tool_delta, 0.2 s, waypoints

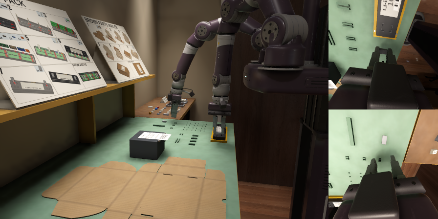R 56 331 1431, -12 99 8, -5 -9 99, 41. L 241 321 1072, 0 100 -1, 96 0 -28, 23. Base. Camera 384, 0 21 98, 100 -1 0

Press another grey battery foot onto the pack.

R538510509507490530500 L500500501500500500491
